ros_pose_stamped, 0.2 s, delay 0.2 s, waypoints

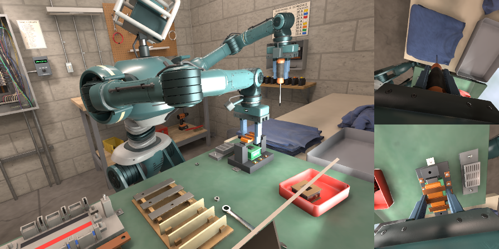R 406 80 95, 0 0 -100, -95 32 0, 46. L 431 371 267, 0 0 -100, 97 -24 0, 33. Base. Camera 643 -582 401, -58 75 -33, 81 58 -10
right_pose: {position: {x: 0.4059, y: 0.0803, z: 0.0948}, orientation: {x: 0.585, y: -0.811, z: 0.000, w: 0.001}}
right_gripper: {position: 0.0455}
left_pose: {position: {x: 0.4310, y: 0.3713, z: 0.2665}, orientation: {x: -0.789, y: -0.615, z: 0.002, w: 0.001}}
left_gripper: {position: 0.0327}
base: {forward: 0.0000, left: 0.0000, turn_left: 0.000}

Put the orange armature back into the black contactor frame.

right_pose: {position: {x: 0.4066, y: 0.0794, z: 0.0755}, orientation: {x: 0.584, y: -0.812, z: 0.002, w: -0.001}}
right_gripper: {position: 0.0355}
left_pose: {position: {x: 0.4310, y: 0.3712, z: 0.2670}, orientation: {x: -0.789, y: -0.615, z: 0.002, w: 0.000}}
left_gripper: {position: 0.0000}
base: {forward: -0.0001, left: -0.0001, turn_left: 0.000}
